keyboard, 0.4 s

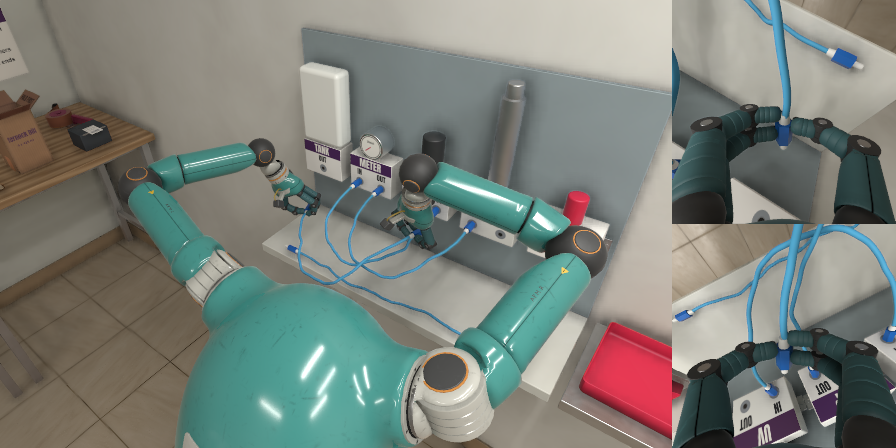R 144 682 841, 6 93 36, -53 -28 80, 9, tips 0 -14 129, 12 10 130, -12 13 131. L -115 781 1085, 44 89 10, -86 38 35, 9, tips 0 15 129, 12 -10 130, -12 -13 130. Base. Camera 902, -3 60 80, 100 5 0

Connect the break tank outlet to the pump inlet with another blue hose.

R> a19 f12 w81 k2 q15 j1 x9 L> d1 r46 w40 k1 e14 j1 x9
